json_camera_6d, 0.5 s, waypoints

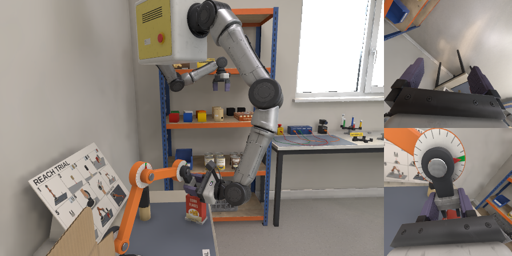R -4 198 844, -87 -7 48, 40 -66 64, 41. L 196 -260 1591, 2 98 21, 65 14 -74, 94. Base. Camera 536, -2 -98 -21
{"right": {"position": [-0.004, 0.198, 0.844], "rotation": [-0.268, -0.751, -0.604, 0.404, -0.657, 0.636], "gripper": 0.041}, "left": {"position": [0.196, -0.260, 1.591], "rotation": [0.756, -0.152, 0.637, 0.654, 0.144, -0.743], "gripper": 0.094}, "base": [0.000, 0.000, 0.000]}

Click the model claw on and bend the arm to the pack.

{"right": {"position": [-0.004, 0.197, 0.844], "rotation": [-0.274, -0.749, -0.603, 0.408, -0.658, 0.633], "gripper": 0.067}, "left": {"position": [0.196, -0.260, 1.591], "rotation": [0.756, -0.152, 0.637, 0.654, 0.144, -0.742], "gripper": 0.094}, "base": [0.000, 0.000, 0.000]}
